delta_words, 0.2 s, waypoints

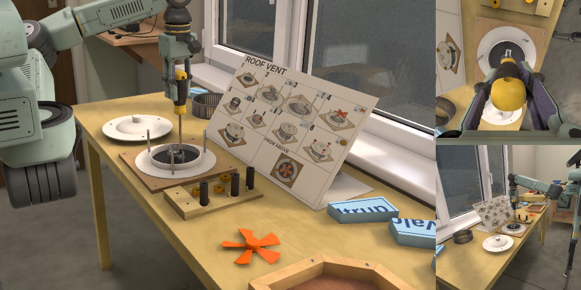R -98 340 1123, 0 100 0, -77 0 -64, 35. Base. Camera 568, 0 40 92, 100 -1 0

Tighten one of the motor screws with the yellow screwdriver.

R down 7 ccw 3 close 9 B500500500
